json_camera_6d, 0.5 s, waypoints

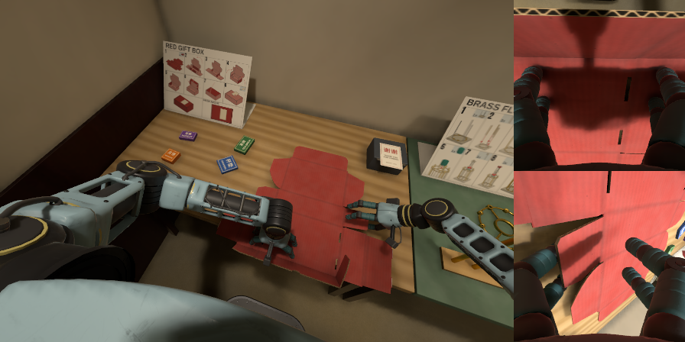R 327 147 711, -57 17 80, -76 -48 -44, 52, tips 19 -34 131, 19 34 131, -19 34 131, -19 -35 131. L 52 230 692, 1 55 83, -95 -25 18, 112, tips 19 66 131, 19 -66 132, -19 -66 131, -19 66 131. Base. Head 20 54. Camera 1472, 0 -58 -81
{"right": {"position": [0.327, 0.147, 0.711], "rotation": [-0.312, 0.861, -0.402, -0.758, -0.481, -0.440], "gripper": 0.052, "thumb": [0.019, -0.034, 0.131], "index": [0.019, 0.034, 0.131], "middle": [-0.019, 0.034, 0.131], "ring": [-0.019, -0.035, 0.131]}, "left": {"position": [0.052, 0.230, 0.692], "rotation": [-0.312, 0.793, -0.523, -0.950, -0.253, 0.184], "gripper": 0.112, "thumb": [0.019, 0.066, 0.131], "index": [0.019, -0.066, 0.132], "middle": [-0.019, -0.066, 0.131], "ring": [-0.019, 0.066, 0.131]}, "base": [0.000, 0.000, 0.000], "head": [0.349, 0.949]}

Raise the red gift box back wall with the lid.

{"right": {"position": [0.325, 0.144, 0.715], "rotation": [-0.314, 0.801, -0.509, -0.750, -0.538, -0.385], "gripper": 0.052, "thumb": [0.019, -0.034, 0.131], "index": [0.019, 0.034, 0.131], "middle": [-0.019, 0.035, 0.131], "ring": [-0.019, -0.033, 0.131]}, "left": {"position": [0.067, 0.185, 0.710], "rotation": [-0.313, 0.772, -0.553, -0.950, -0.253, 0.184], "gripper": 0.112, "thumb": [0.019, 0.066, 0.131], "index": [0.019, -0.066, 0.131], "middle": [-0.019, -0.067, 0.131], "ring": [-0.019, 0.065, 0.131]}, "base": [0.000, 0.000, 0.000], "head": [0.349, 0.949]}
